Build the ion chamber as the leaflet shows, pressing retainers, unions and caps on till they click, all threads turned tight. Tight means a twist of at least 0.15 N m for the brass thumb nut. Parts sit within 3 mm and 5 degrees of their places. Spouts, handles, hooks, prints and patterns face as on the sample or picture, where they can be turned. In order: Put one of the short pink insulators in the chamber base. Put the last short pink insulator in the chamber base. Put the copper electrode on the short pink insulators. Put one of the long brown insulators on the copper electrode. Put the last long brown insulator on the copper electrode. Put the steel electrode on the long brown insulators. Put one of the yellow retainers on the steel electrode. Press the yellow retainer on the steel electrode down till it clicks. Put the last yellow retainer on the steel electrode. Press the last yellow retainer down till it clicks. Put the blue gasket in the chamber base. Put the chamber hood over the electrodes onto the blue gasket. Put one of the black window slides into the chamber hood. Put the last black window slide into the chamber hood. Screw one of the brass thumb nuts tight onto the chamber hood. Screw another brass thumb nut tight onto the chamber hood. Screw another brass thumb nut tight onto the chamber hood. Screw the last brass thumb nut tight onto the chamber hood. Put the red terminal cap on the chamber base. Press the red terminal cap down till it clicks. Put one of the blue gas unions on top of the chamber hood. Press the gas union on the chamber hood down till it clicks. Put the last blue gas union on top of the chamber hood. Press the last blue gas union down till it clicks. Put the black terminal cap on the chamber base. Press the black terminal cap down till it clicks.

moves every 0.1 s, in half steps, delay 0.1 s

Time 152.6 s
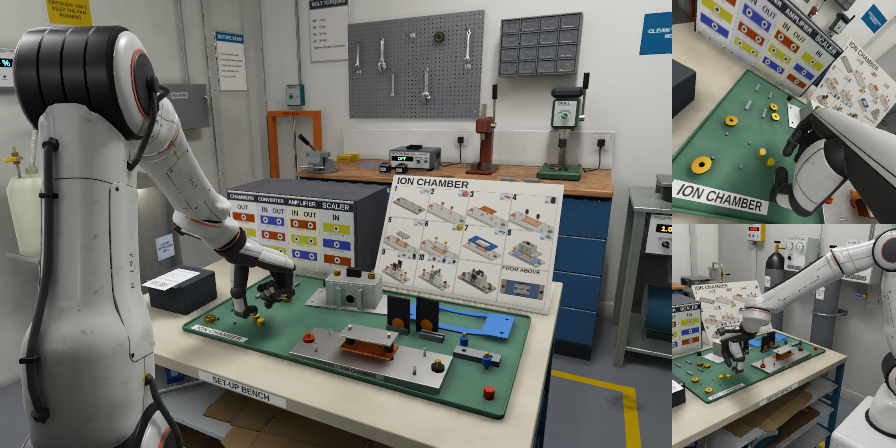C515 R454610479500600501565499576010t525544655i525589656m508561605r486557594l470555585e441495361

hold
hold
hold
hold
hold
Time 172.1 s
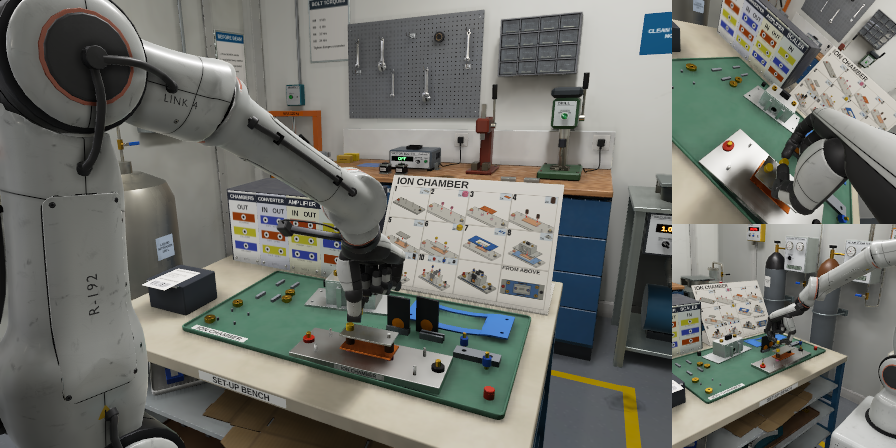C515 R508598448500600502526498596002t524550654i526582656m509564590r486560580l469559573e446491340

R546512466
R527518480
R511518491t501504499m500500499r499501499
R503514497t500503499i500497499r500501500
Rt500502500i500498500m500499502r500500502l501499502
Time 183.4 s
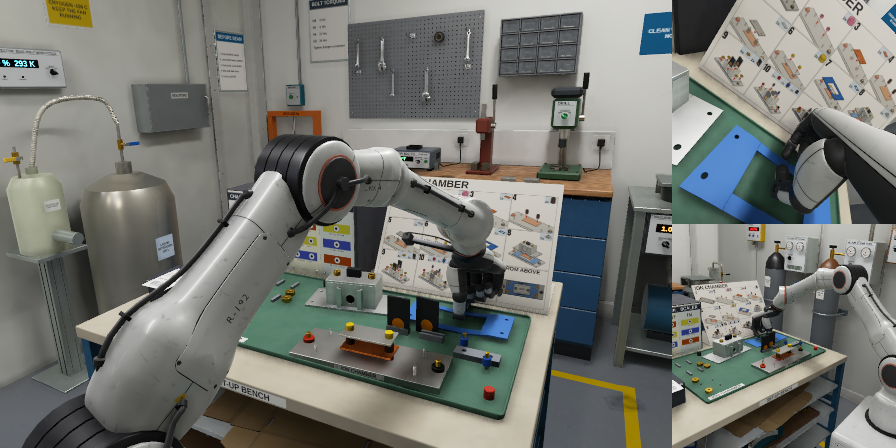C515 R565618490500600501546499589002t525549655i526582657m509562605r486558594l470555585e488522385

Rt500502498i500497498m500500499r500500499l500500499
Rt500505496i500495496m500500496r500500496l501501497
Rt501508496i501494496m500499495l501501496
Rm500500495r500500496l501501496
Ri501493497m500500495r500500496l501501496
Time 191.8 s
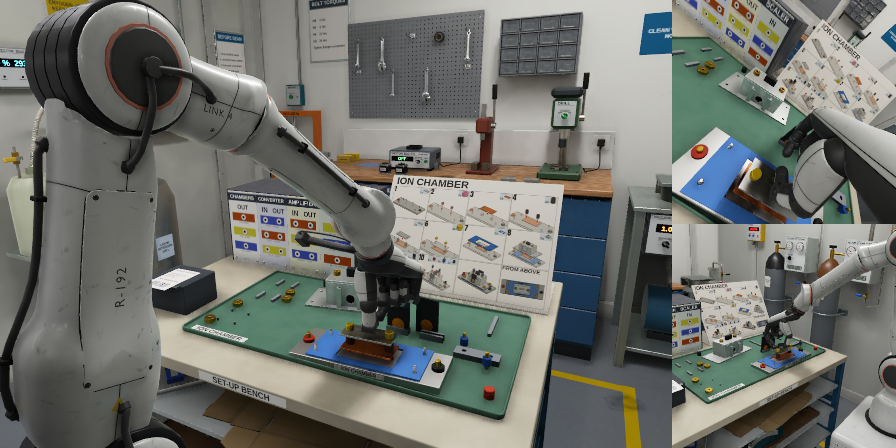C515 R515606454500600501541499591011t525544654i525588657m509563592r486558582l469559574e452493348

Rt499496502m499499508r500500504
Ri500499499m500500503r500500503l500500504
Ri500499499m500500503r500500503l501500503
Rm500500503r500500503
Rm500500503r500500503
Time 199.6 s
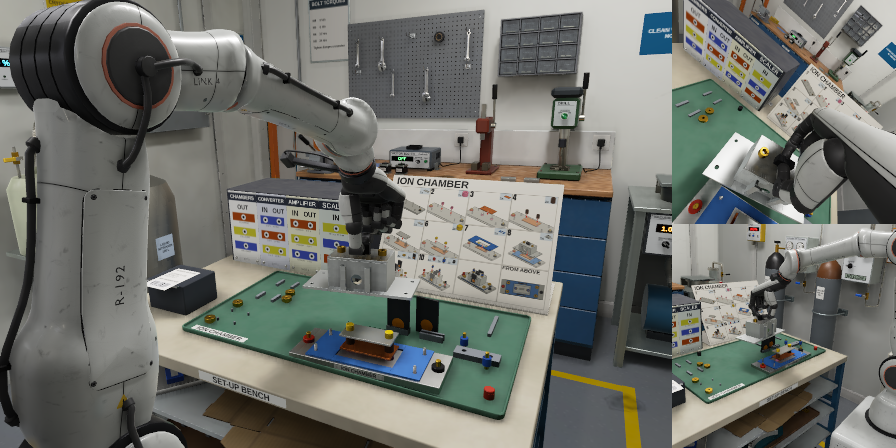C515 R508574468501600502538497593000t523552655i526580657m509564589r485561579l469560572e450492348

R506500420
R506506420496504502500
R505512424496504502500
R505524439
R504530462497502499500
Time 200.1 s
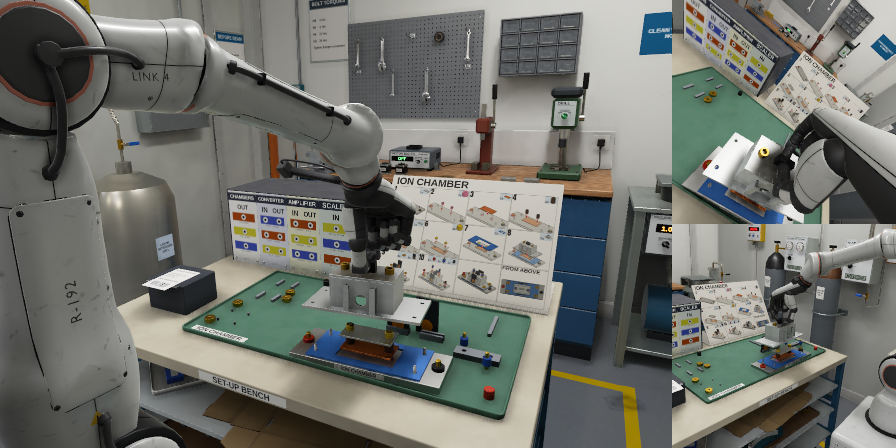C515 R510576448501600502542498591000t523552655i526580657m509564589r485561579l469560572e442491334

R502528480
R501518493
R501510497
R499504498
hold
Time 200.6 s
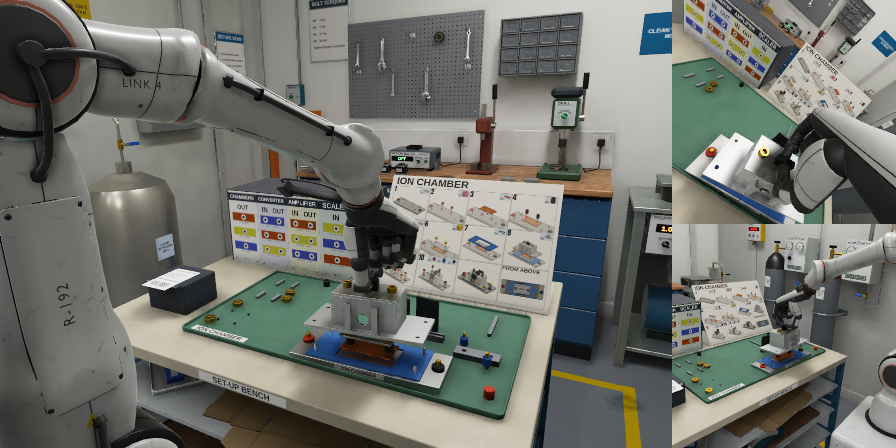C515 R510582444501600501542499591000t523552655i526580657m509564589r485561579l469560572e440491332

hold
hold
R499504498504506500500
R499512498506510500500
R498526496t505519489
R499534498504504498500
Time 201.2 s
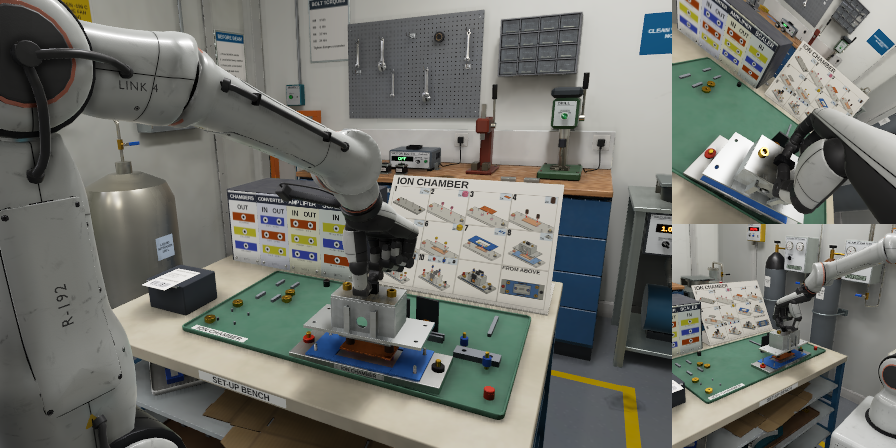C515 R510584444501600503546497589000t523552655i526580657m509564589r485561579l469560572e440491332

R499534498502502499500
R499522498
R499510498
R500504500
hold
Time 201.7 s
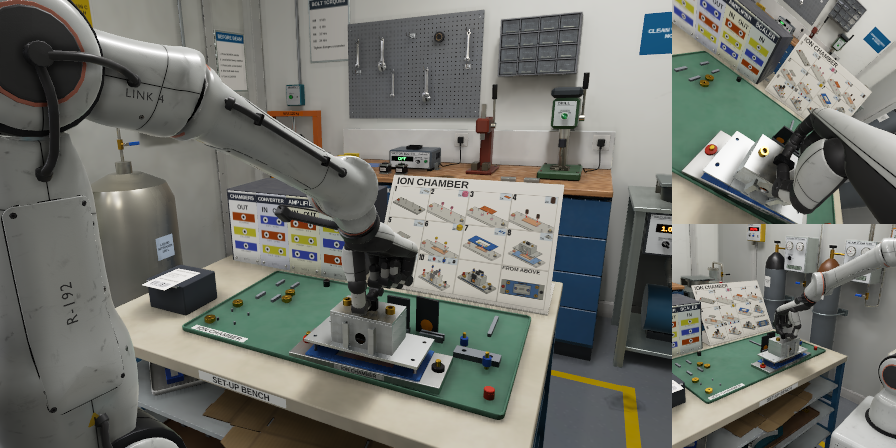C515 R510592444502600504547496588000t524551655i526580657m509564589r485561579l469560572e441491333

hold
R499496498
hold
hold
R499496498500498500500
R501498497500494500500
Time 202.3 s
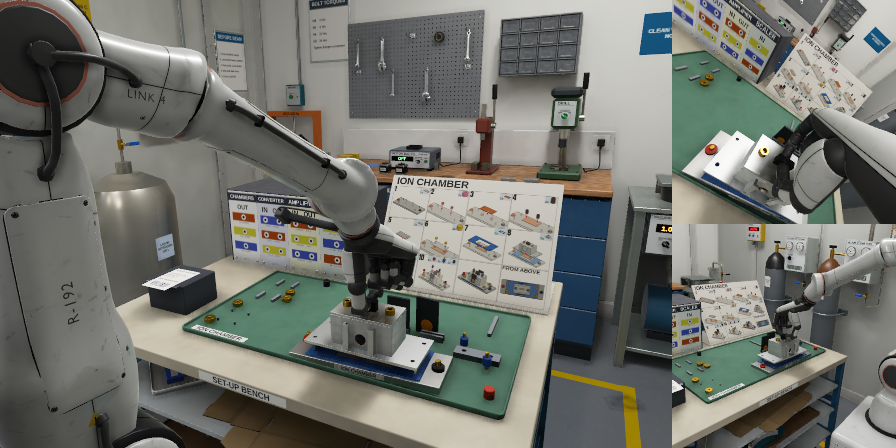C515 R510592444502600504547495588000t524551655i526580657m509564589r485561579l469560572e441491333

R501502497497494499500
R501504497
R499504498
R499506498
R499506498
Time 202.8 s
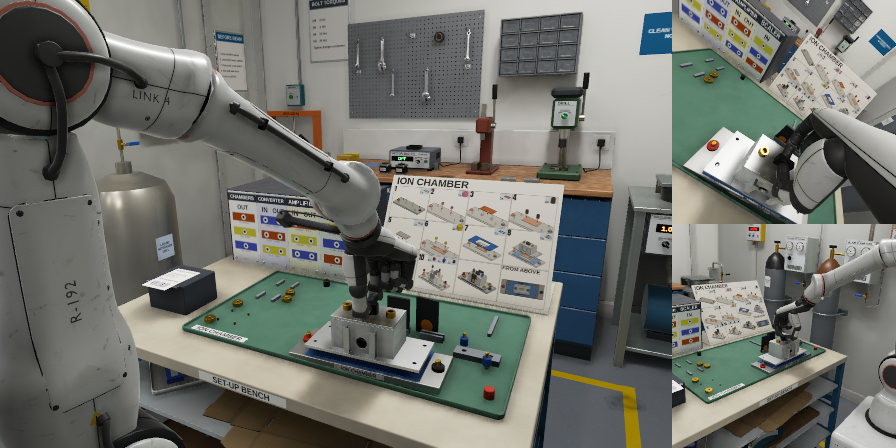C515 R510594444502600503544496590000t524551655i526580657m509564589r485561579l469560572e442491334

R499506498
R499506498
R499506498
R499506498
R501506497
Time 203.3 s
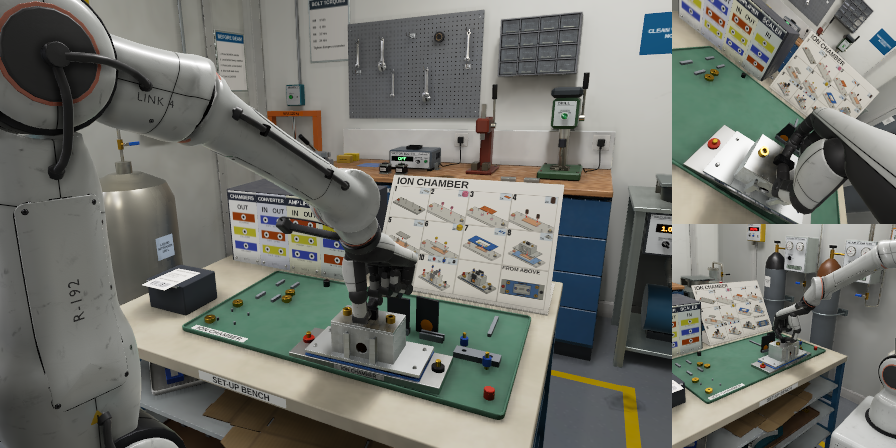C515 R510596444502600503544496590000t524551655i526580657m509564589r485561579l469560572e443491335

R501504497
R499496498
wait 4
Rt504518491i504481488
Rt502508496i502491495
Rt500499500i500500501
Ri499501500
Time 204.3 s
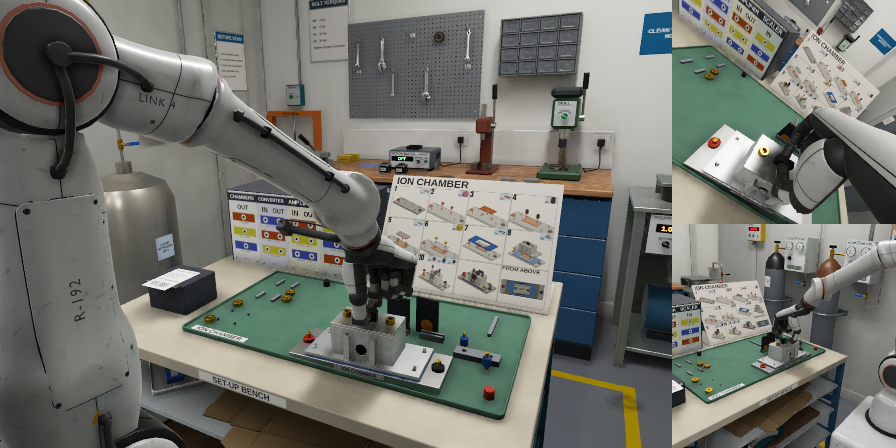C515 R510597444502600503544496590000t525551655i526580657m509564589r485561579l469560572e443491336

Rt500498500i500502500
Rt500498500i500502499
Rt500497499i500503499
hold
Rt500499500i499503500m500499504r500499502l500499502
R500494500t500501500m500498509r501495505l501496504
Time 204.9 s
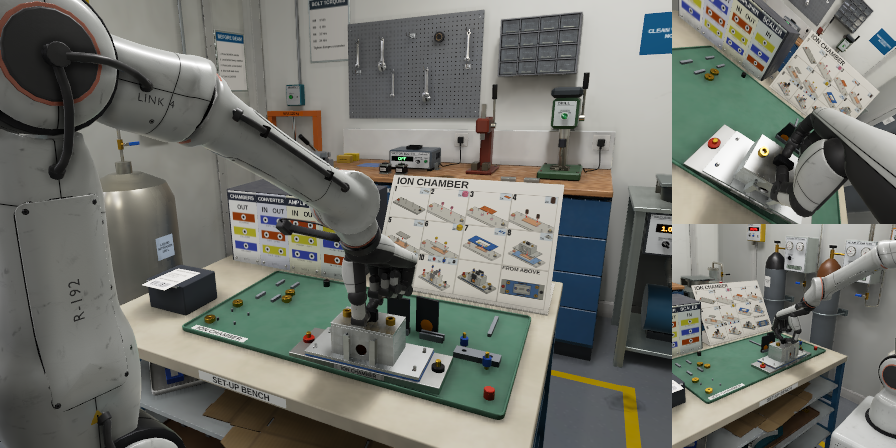C515 R510597444502600503544496590006t524546654i526584657m509564589r485561579l469560572e443491335

R500484500m500497511r501497508l500498506
R503470501t500501500m500499510r501499505l501497505
R504460505m500500507r500500504l501499507
R506460508m500500503r499500503l501499506
R506470510m500501502l500501504
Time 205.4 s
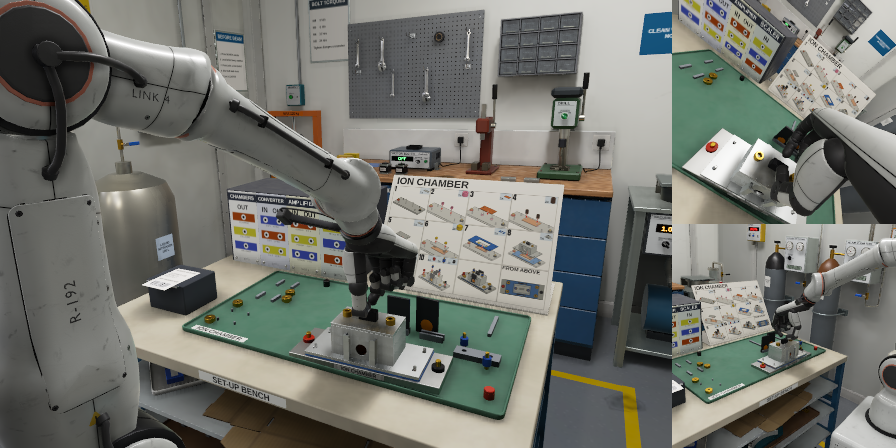C515 R510591445502600503544496590005t524547654i525586657m509561603r487557587l469555580e442491334

R505486507m499501502r500500503l501500502
Rr500500503
R500500500r500500503l501500501
Ri500499499r500500503
hold
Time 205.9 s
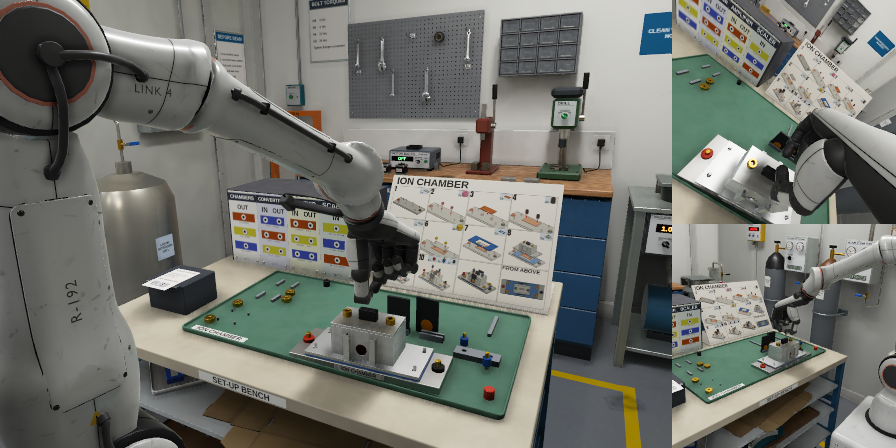C515 R511588446502600503544496590006t524547654i525587657m509562605r486557592l470555584e442491335

R499500498r500500501
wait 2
Ri501500500
Rt500496506i499506508
Rt500479518i497525519
Rt500457522i495547520
Rt501450514i498547510
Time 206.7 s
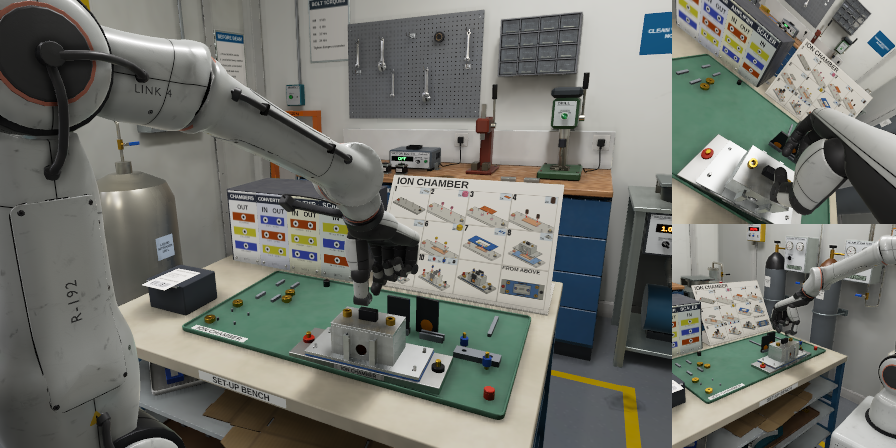C515 R511588446502600503544496590017t524541663i524596667m508562605r486557594l470556585e442491335

Rt499462503i500529501
Rt497480498i501515497
Rt497490498
hold
Ri500502500
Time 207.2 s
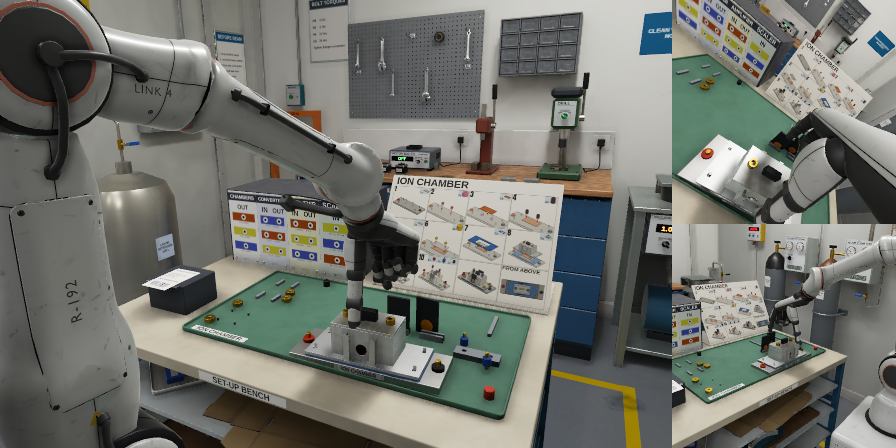C515 R511588446502600503544496590097t522486676i522647676m508562605r486557594l470556585e442491335

hold
hold
hold
R502496499
R502494499
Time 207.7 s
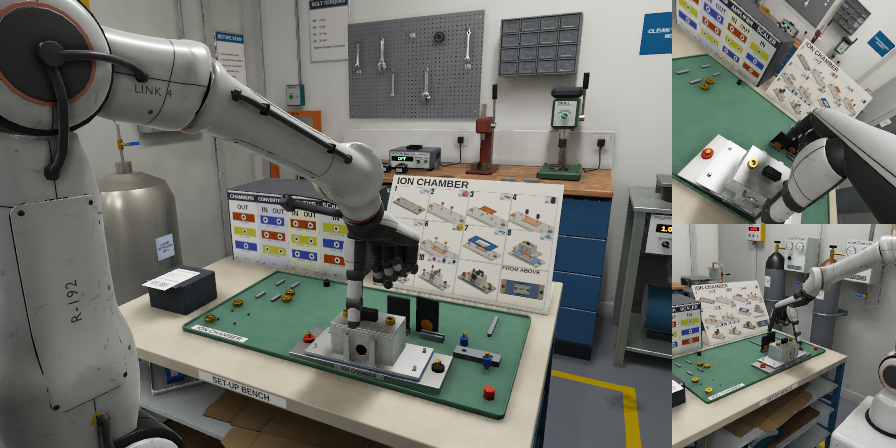C515 R511588446502600503544496590100t521484675i522649676m508562605r486557594l470556585e442491335

R499492498
R499488498
R501486502
R504486505t500503501i500497501
R506488508500502500500t500508502i500492502
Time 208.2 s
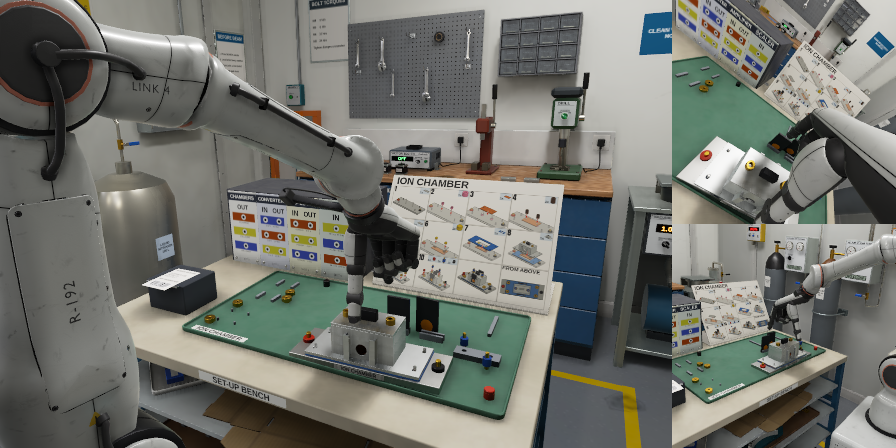C515 R512585447502600503544496590100t521484675i522649676m508562605r486557594l470556585e442491334

R506490510t500511502i500489502
R507492512502502499500t500512501i500489501
R508496514t500510500i500489500
R510498513t500508499i500490499
R509498511500502500500t500509499i500490499
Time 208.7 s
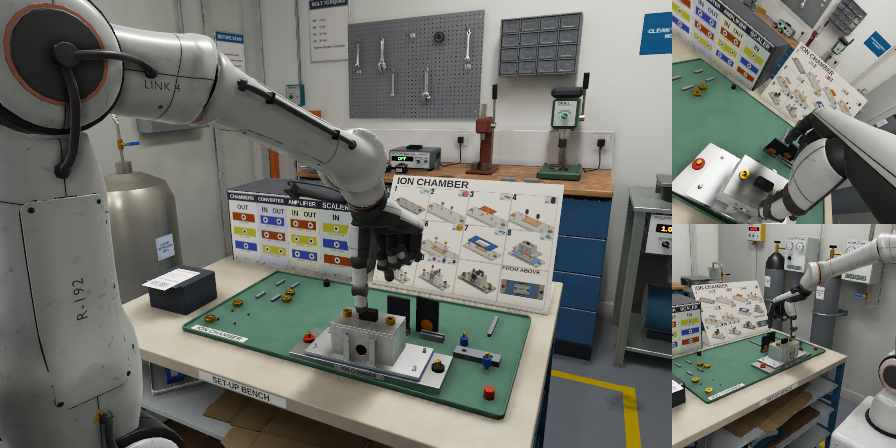C515 R514583450502600504545496589075t522501677i522631678m508562605r486557594l470556585e443491336

R507498512t500510500i500488500
R507500512502502499500t499512500i499486500
R510500513t500511500i500487500
R508500514502502499500t500510500i500488500
R508502514t500510500i500488500
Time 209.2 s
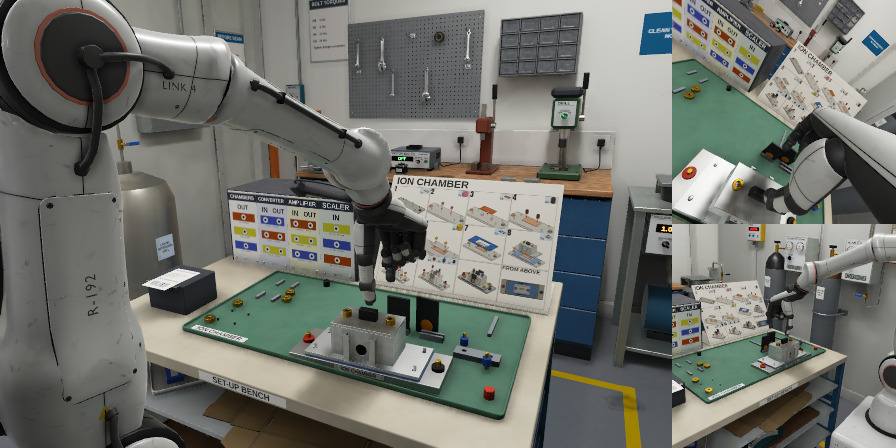C515 R516583454502600504547495588049t521517677i521611678m508562605r486557594l470556585e446491340

R507504512502504499500t500510500i500489500
R509502511t500510500i500489500
R509502511t500510500i500489500
R509502511t500511500i500489500
R507504512502502499500t500511500i500495500
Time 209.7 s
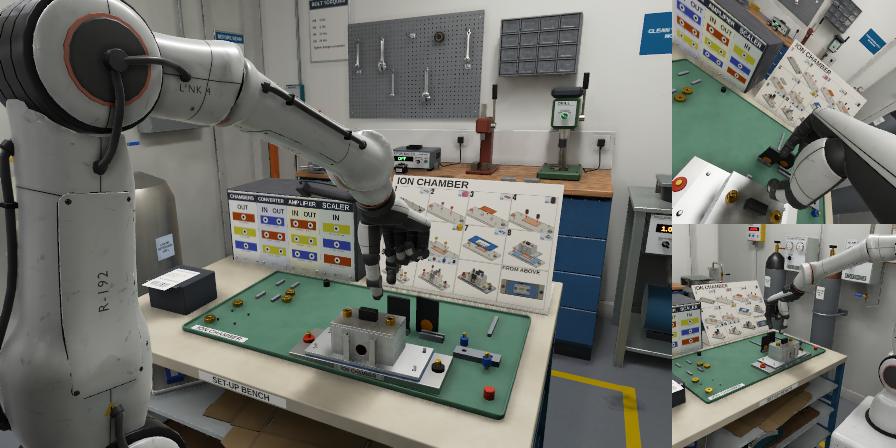C515 R518584458503600505549495587025t522532677i522594678m508562605r486557594l470556585e448491343

R507502512t500511500i500496500
R509504511501502497500t501507498i501491498m500500499r500500499l500500499
R509502511501504497500t500501500i500498500m501500500r499500500l500499500
R507502512t500502499i500498499r499500500l500499500
R507502512t500513497i501489497m500500497r500500497l501500498
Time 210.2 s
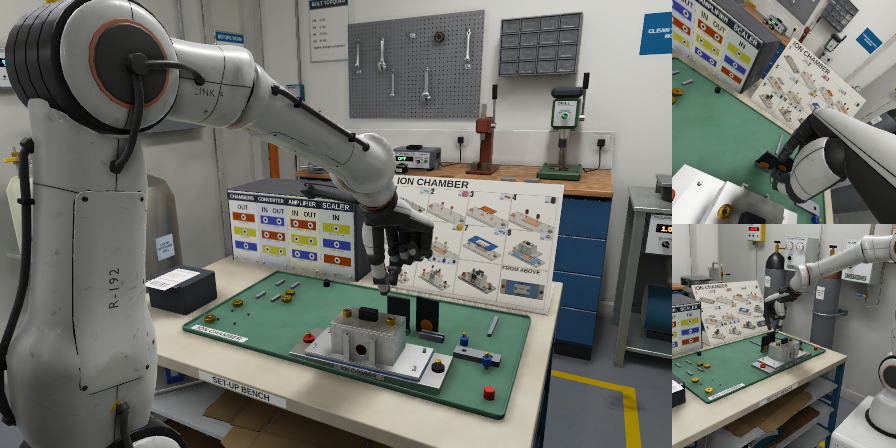C515 R521585462504600505551493586010t522543676i523586678m509562605r486557593l470555584e450492346

R507504512500502500500t499500500i499502500m499500500r501500500l501500500
R507504512502502499500t500502500i500498500l500501500
R509504511502502499500t500494502i499508502m500500502r500500502l500500501
R509504511
R507502512502502499500
